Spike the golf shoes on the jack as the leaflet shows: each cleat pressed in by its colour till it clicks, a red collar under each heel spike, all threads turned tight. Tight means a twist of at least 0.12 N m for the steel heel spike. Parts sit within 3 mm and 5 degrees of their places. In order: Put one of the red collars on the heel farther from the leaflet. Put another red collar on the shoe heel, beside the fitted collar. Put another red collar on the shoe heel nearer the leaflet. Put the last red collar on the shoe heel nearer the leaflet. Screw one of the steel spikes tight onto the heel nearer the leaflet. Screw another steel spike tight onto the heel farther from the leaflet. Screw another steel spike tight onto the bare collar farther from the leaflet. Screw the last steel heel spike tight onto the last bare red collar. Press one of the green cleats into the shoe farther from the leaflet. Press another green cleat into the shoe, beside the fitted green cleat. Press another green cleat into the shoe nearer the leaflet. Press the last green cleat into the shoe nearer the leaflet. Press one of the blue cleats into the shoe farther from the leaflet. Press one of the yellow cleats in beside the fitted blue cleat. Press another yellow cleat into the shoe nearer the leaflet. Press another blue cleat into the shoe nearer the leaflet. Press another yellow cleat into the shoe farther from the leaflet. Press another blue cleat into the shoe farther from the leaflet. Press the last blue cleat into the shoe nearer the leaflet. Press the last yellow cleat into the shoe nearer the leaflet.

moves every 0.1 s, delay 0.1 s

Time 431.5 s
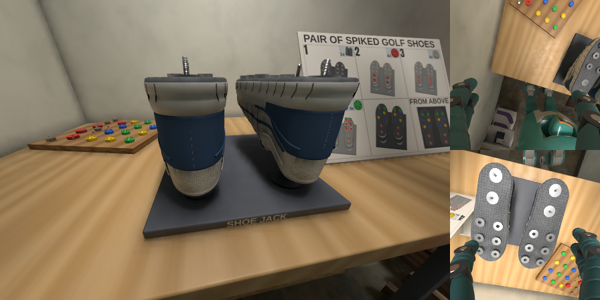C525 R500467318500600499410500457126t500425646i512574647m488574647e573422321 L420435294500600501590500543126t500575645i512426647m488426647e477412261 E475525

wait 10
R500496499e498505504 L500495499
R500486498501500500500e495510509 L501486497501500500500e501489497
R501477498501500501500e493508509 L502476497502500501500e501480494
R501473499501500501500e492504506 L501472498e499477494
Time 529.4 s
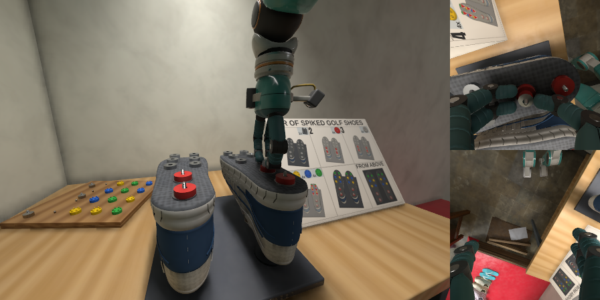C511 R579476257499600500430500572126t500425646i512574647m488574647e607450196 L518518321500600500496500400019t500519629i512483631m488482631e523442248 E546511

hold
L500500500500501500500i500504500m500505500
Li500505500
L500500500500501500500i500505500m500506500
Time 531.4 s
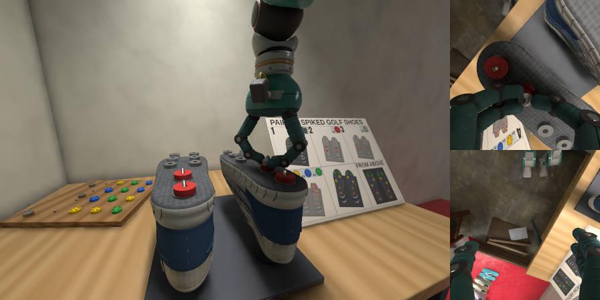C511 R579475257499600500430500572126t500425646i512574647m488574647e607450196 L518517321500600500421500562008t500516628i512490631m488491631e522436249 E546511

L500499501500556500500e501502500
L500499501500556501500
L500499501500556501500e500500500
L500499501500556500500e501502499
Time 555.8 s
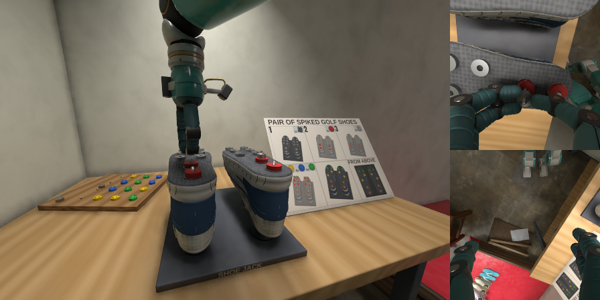C511 R580475257499600500430500572126t500425646i512574647m488574647e607450196 L482514325500600500533500405010t500515629i512487631m488489631e529463267 E546511

L500505500e500496498
L500505500e500494499
L500505500e500494499
hold
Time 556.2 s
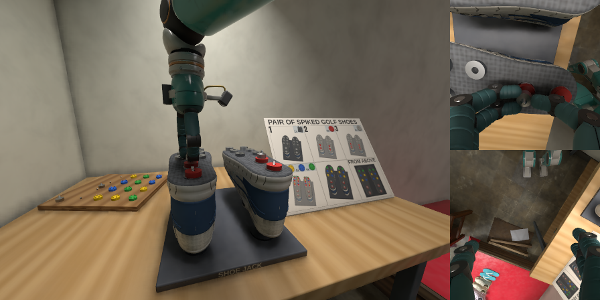C511 R579475257499600500430500572126t500425646i512574647m488574647e607450196 L482516325500600500533500406010t500515629i512488631m488489631e529461266 E546511

hold
hold
L500501501500512500500i500504498m500503498e498489500
L500501502500525500500t500495498i500505498m500504498e497480500
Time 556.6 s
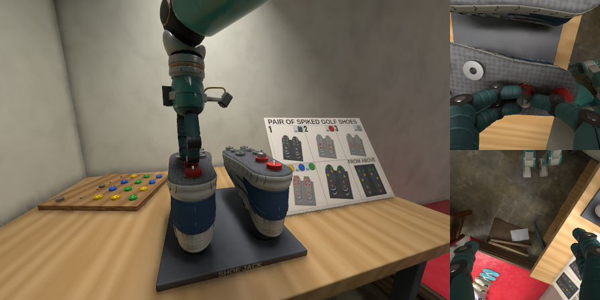C511 R580475257499600500430500572126t500425646i512574647m488574647e607450196 L482517325500600500533500406009t500516629i512489630m488489630e529460266 E546511

L500500502500539500500t500494498i500505498m500504498e496474499
L500500501500550500500t500494497e497480499
L500500501500555500500
L500501501500556500500e498492501
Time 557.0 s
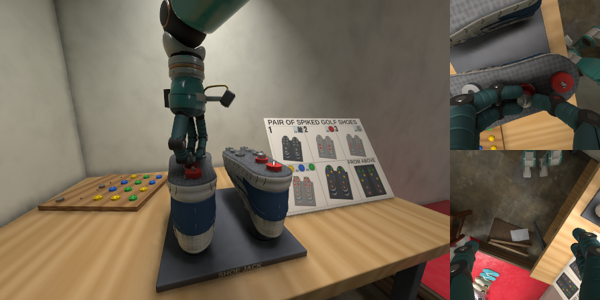C511 R580475257499600500430500572126t500425646i512574647m488574647e607450196 L482517325500600500469500405009t500516629i512489630m488490630e528451265 E546511

L500500501500556500500
L500500501500556500500
L500501501500556500500e498492501
L500500501500556500500
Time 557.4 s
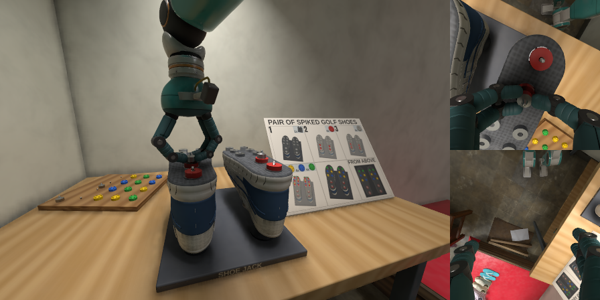C511 R579475257499600500430500572126t500425646i512574647m488574647e607450196 L482517325500600500413500450008t500515629i512489630m488490630e527448265 E546511

L500500501500556500500e498491500
L500500501500556500500
L500500501500555500500e497491502
L500500501500555501500
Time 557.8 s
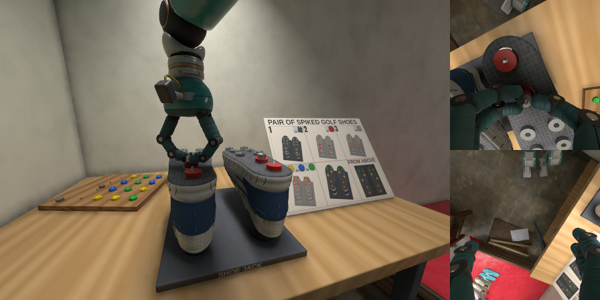C511 R580475257499600500430500572126t500425646i512574647m488574647e607450196 L482517325501600500409500542008t500515629i512489630m488490630e526443266 E546511

L500500500500556501500e496490500
L500500500500556500500
L500501500499556500500
L500500500500555500500
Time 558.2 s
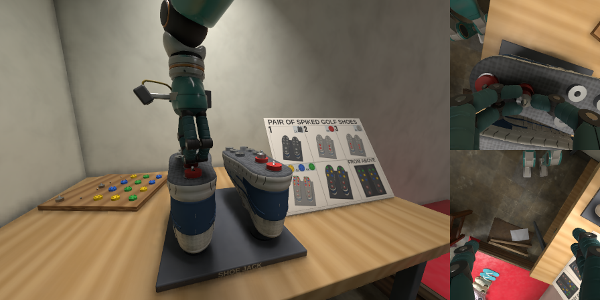C511 R579475257499600500430500572126t500425646i512574647m488574647e607450196 L482517325500600500460500592008t500515629i512489630m488490630e525440266 E546511

L500500500500555500500
L499501500500555500500
L499500501500556500500
L499500501500556500500
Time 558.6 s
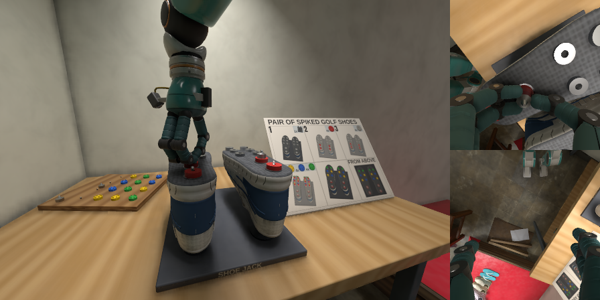C511 R580475257499600500430500572126t500425646i512574647m488574647e607450196 L482517325500600500551500586008t500515629i512489630m488490630e523437266 E546511

L499500501500555500500e495488502
L499500501500555500500
L499500501500556500500
L499500501500556500500
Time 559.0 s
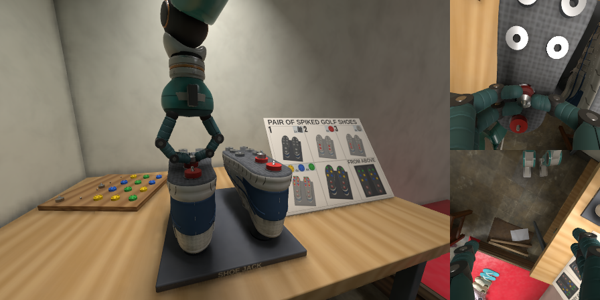C511 R579475257499600500430500572126t500425646i512574647m488574647e607450196 L482517325500600500595500530008t500515629i512489630m488490630e522433266 E546511

L499500501500555500500e493485504
L499500502500551500500
L499500502500532500500
L499500502500512500500
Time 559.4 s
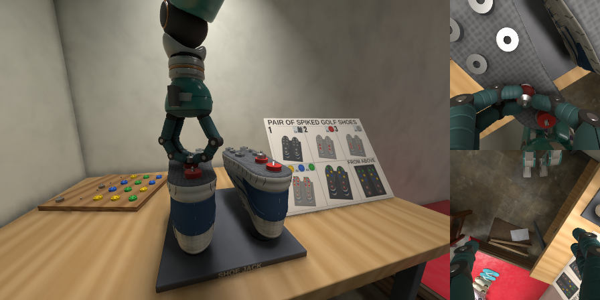C511 R579475257499600500430500572126t500425646i512574647m488574647e607450196 L482518325500600500587500451008t500515629i512489630m488490630e519428267 E546511

hold
hold
L500498502t500495497i500503498m500502499
L500496502500497500500t500498500i500501500m500501500
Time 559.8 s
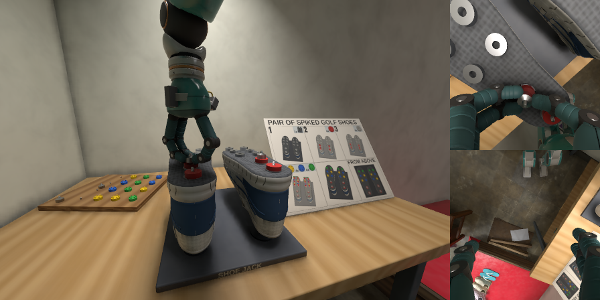C511 R579475257499600500430500572126t500425646i512574647m488574647e607450196 L482518325500600500581500442009t500516629i512490630m488490630e519428267 E546511

L499497502500492500500t500501500i500499500m500499500
L499497502500485500500t500502499i500498499m500498499
L500498501500467500500t500503499i500497499m500497499
L500498501500450500500t500503499i500496499m500496498
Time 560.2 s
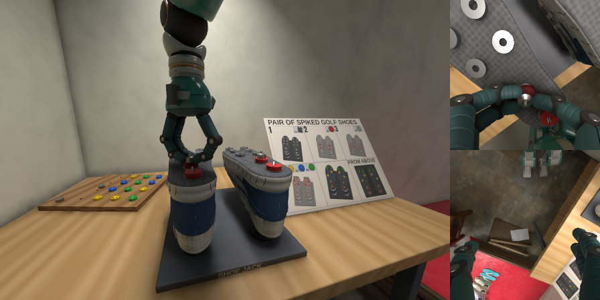C511 R579475257499600500430500572126t500425646i512574647m488574647e607450196 L482517325500600500590500457013t500518630i512488630m488488631e519428267 E546511

L500500500500442500500i500497500m500497499e506511498
L500500500500441500500t500501500i500497500m500496500
L500500500500441500500t500499501i500497501
L500500500500441500500m500498501
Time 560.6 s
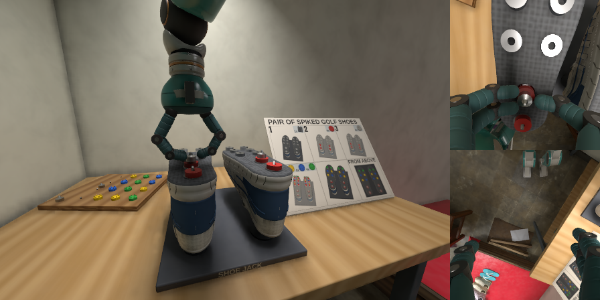C511 R580475257499600500430500572126t500425646i512574647m488574647e607450196 L482516325500600500591500540019t500520629i512485630m488484630e522433266 E546511

L500500500500441500500e505510498
L500500500500441500500t500499500
L500500500500440500500
L500501500500441500500e504510499
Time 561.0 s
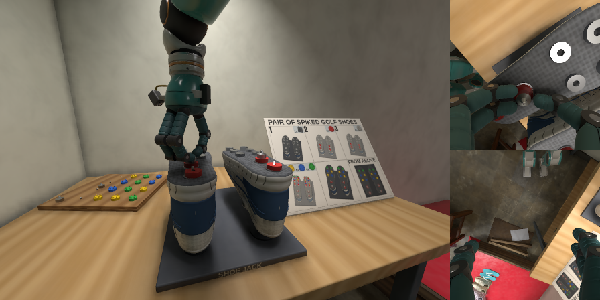C511 R579475257499600500430500572126t500425646i512574647m488574647e607450196 L482516325500600500526500597019t500519630i512483630m488483630e524438266 E546511

L500501500500441500500
L500500500500441500500
L500500500500441500500e503510500
L500500500500441500500
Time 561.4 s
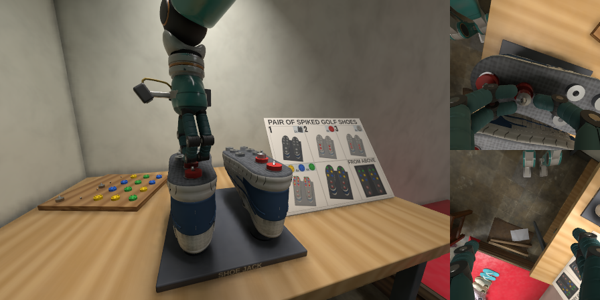C511 R580475257499600500430500572126t500425646i512574647m488574647e607450196 L482516325500600500441500581019t500519630i512483630m488483630e526444265 E546511

L500500500500441500500e502507500
L500500500500441500500
L500500500500441500500
L500500500500441500500e502507500
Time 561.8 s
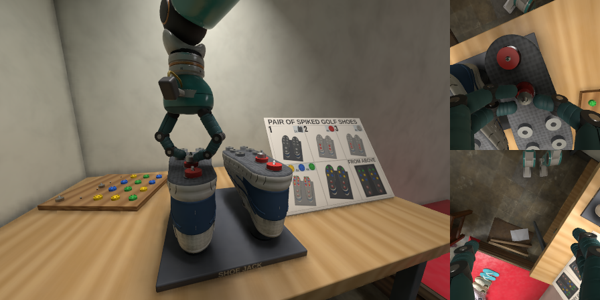C511 R579475257499600500430500572126t500425646i512574647m488574647e607450196 L482516325500600500400500505019t500519630i512483630m488483630e527447265 E546511

L500500500500441500500
L500500500500441500500e501506501
L500500500500441500500
L500500500500440500500e501507500
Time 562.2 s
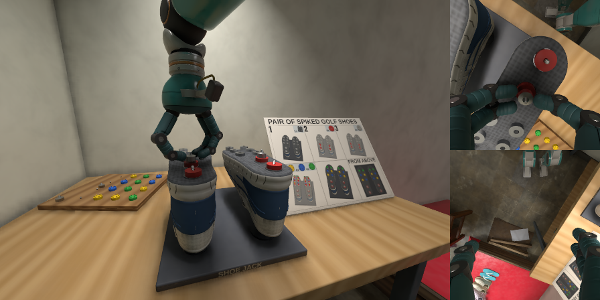C511 R579475257499600500430500572126t500425646i512574647m488574647e607450196 L482516325500600500434500425019t500519630i512483630m488483630e528451265 E546511

L500501499500440500500
L500500500500441500500e501506501
L500501500500441500500
L501499500500445500500e501505500
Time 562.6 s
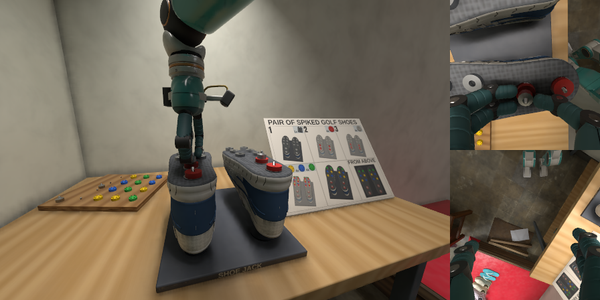C511 R580475257499600500430500572126t500425646i512574647m488574647e607450196 L482516325500600500517500402019t500519630i512483630m488483630e528454266 E546511

L500500500500466500500
L499500500500488500500
hold
hold
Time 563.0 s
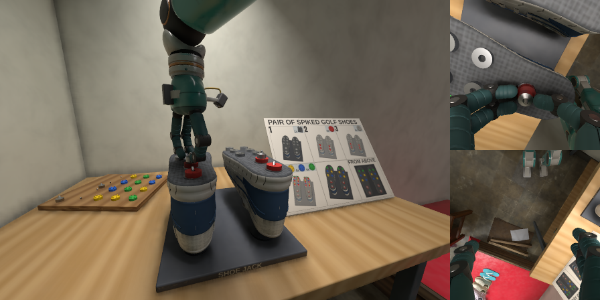C511 R579475257499600500430500572126t500425646i512574647m488574647e607450196 L482516325500600500556500417019t500519630i512483630m488483630e528456266 E546511

Lt500495500i500504500m500504500
L500500500500501500500i500505500m500505500
Lt500500499i500505500m500505500
L500500501500502500500t500501499i500505500m500505500
L500501501500504500500i500505500m500505500
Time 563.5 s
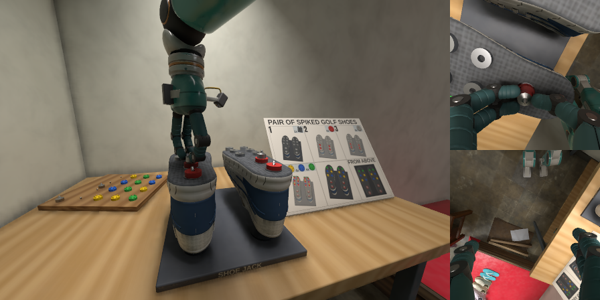C511 R580475257499600500430500572126t500425646i512574647m488574647e607450196 L482516325500600500555500417013t500517630i512487631m488487631e528456266 E546511

L500501500500507500500i500505500m500501500
L500500500500515500500t500499500i500501500
L500500500500526500500t500496499i500501499m500502499
L500500500500540500500t500494497i500503497m500504498e499493499
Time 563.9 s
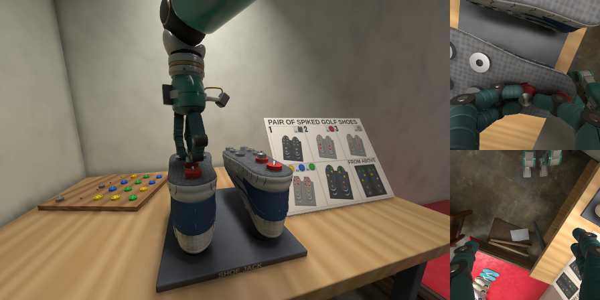C511 R579475257499600500430500572126t500425646i512574647m488574647e607450196 L482516325500600500544500410012t500519630i512490631m488489631e528456266 E546511

L500500500500552500500e496479499
L500500500500557500500i500505497e495476499
L500500500500558500500t500495498m500504498
L500500500500559500500t500494498i500506497e497489500
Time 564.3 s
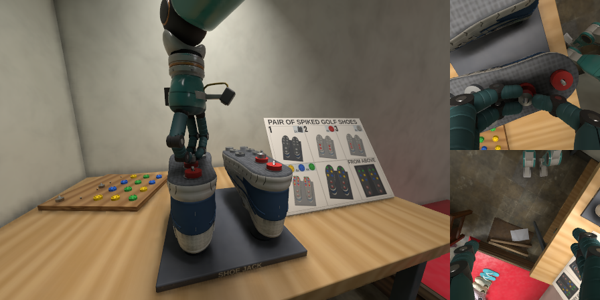C511 R580475257499600500430500572126t500425646i512574647m488574647e607450196 L482516325500600500474500403010t500517629i512489631m488490631e527449265 E546511

L500500500500559500500i500507496m500505497
L500500500500559500500t500493497i500508496
L499500500500558500500m500506497e497491501
L499500500499558500500
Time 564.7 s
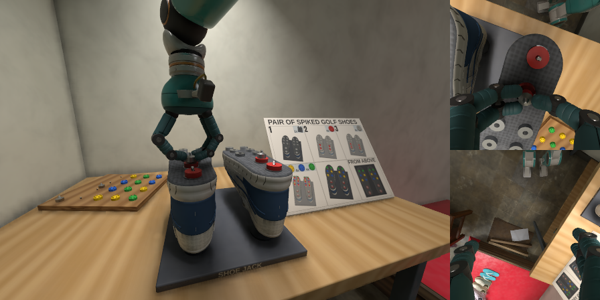C511 R579475257499600500430500572126t500425646i512574647m488574647e607450196 L482516325500600500405500470010t500516629i512489631m488490631e526444265 E546511

L499500501499559500500e497489502
L499500501500559500500
L499500501500558500500e497489500
L499500501500558500500
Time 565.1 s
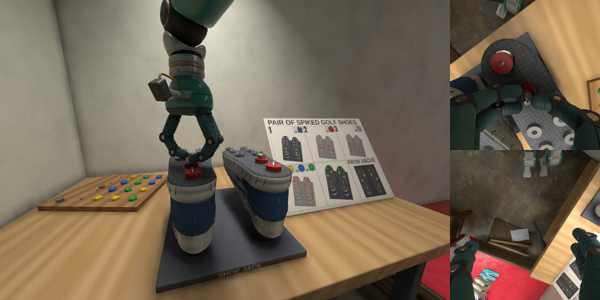C511 R580475257499600500430500572126t500425646i512574647m488574647e607450196 L482517325500600500416500554010t500516629i512488632m488490631e524440266 E546511

L499500501500559500500
L499501501500559500500t500495498i500509494
L499501501500558500500
L499500502500558500500
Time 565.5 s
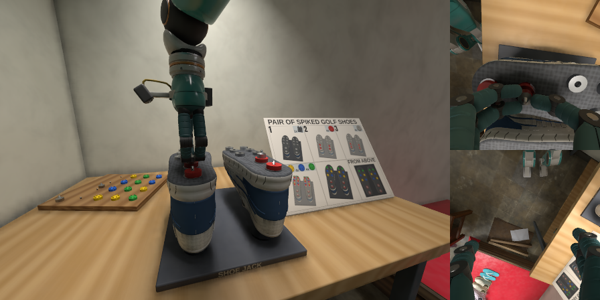C511 R579475257499600500430500572126t500425646i512574647m488574647e607450196 L482516325500600499489501599010t500516629i512488632m488490631e523436266 E546511

L499500502500559500500
L499500502500559500500
L499500502500559499500e494485502
L499500502500559499500
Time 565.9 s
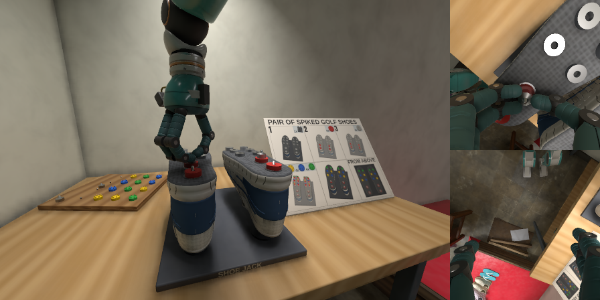C511 R580475257499600500430500572126t500425646i512574647m488574647e607450196 L482516325499600499561501579010t500516629i512488632m488490631e522434266 E546511

L499500502500558500500
L500500502501558500500
L500500502500559500500
L500500502500559500500
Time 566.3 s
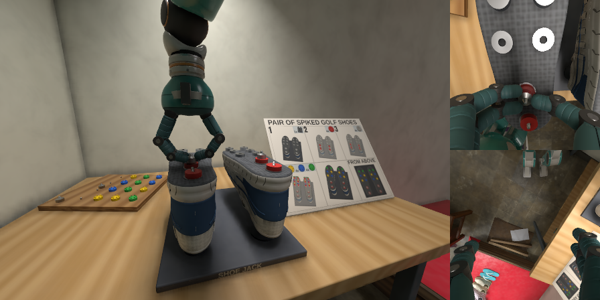C511 R580475257499600500430500572126t500425646i512574647m488574647e607450196 L482517325500600500600500491010t500516629i512488631m488490631e518427267 E546511

L500500502500554499500
L500500502500534499500
L500500502500512500500
hold
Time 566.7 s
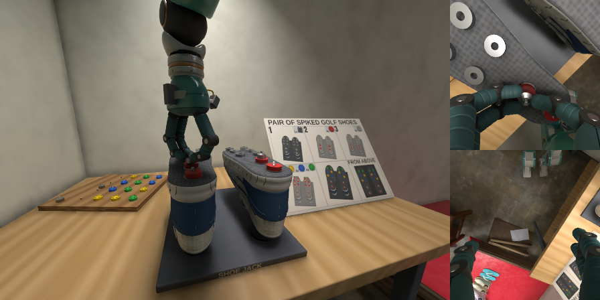C511 R579475257499600500430500572126t500425646i512574647m488574647e607450196 L482517325500600500576500435010t500516629i512489631m488490631e516423268 E546511

hold
Lt500497499i500505497m500503498e502504500
L501500501500498500500t500500501i500501500m500501500e505508498
L501500501500493500500t500502500i500498500m500498500e508513497
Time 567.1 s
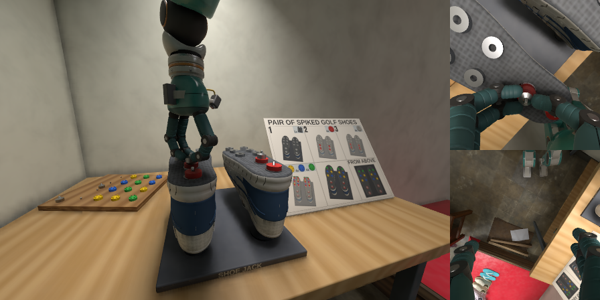C511 R579475257499600500430500572126t500425646i512574647m488574647e607450196 L482517325500600500575500434010t500517629i512489631m488490631e517424268 E546511

L501500501501485500500t500503500i500497500m500497500
L500501501500468500500t500504500i500495500m500496500
L500500501500452500500t500503500m500496500
L500500500500446500500t500501500i500496500m500496500
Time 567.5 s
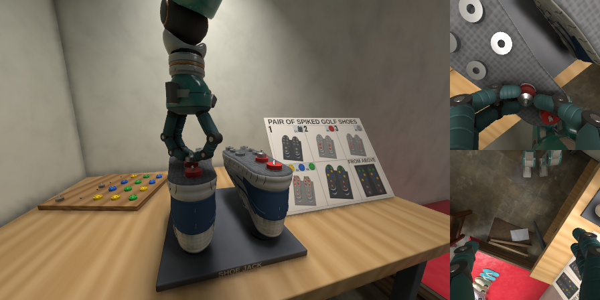C511 R579475257499600500430500572126t500425646i512574647m488574647e607450196 L482516325500600500593500464017t500520630i512486631m488487631e520430267 E546511

L501500500500445500500t500498500m500496500
L500500500500444500500e506513499
L500500500500444500500i500499499
L500500500500444500500e504509499
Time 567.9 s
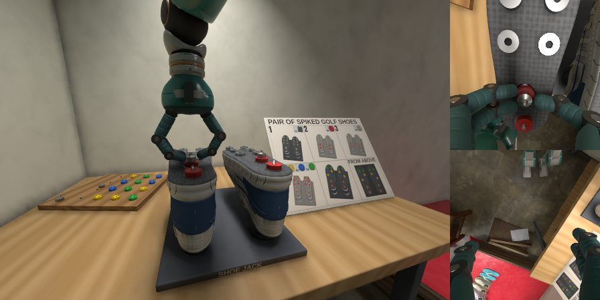C511 R580475257499600500430500572126t500425646i512574647m488574647e607450196 L482516325500600500593500536019t500520630i512483631m488483631e522435266 E546511

L500501500500445500500m500500499e502503499
L500500500500445500500
L500500500500444500500e503507499
L500500500500444501500
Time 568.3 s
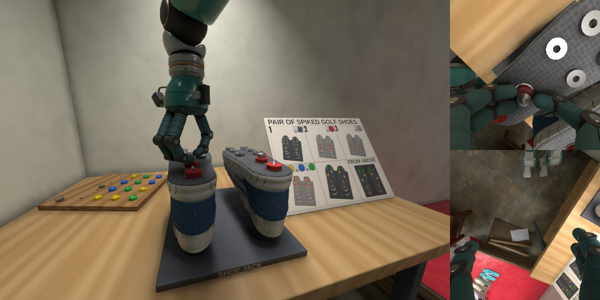C511 R580475257499600500430500572126t500425646i512574647m488574647e607450196 L482516325500600500536500593019t500519630i512482630m488483631e524438266 E546511

L500500500500444500500e503509500
L500501500500444500500
L500500500500444500500e503509500
L500500500500445500500
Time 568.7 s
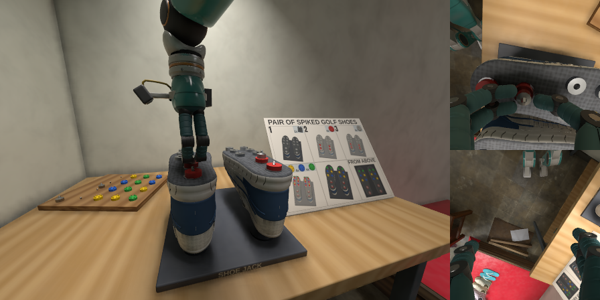C511 R580475257499600500430500572126t500425646i512574647m488574647e607450196 L482517325500600500454500589019t500519630i512482630m488483630e525442266 E546511

L500500499500445500500e502508500
L500500500500444500500
L500500500500444500500e502507500
L500501500500444500500
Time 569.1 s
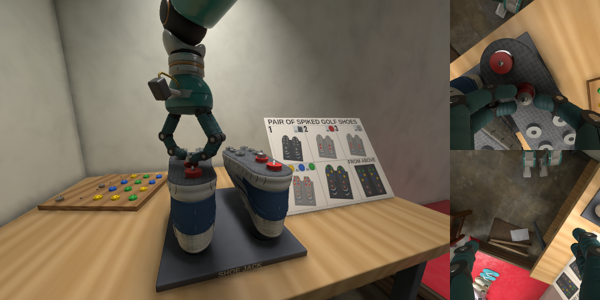C511 R579475257499600500430500572126t500425646i512574647m488574647e607450196 L482516325500600500403500525019t500519630i512482630m488483630e526446265 E546511

L500501500500444500500e502507500
L500500500500445500500
L500499500500445500500e501506500
L500500500500444500500
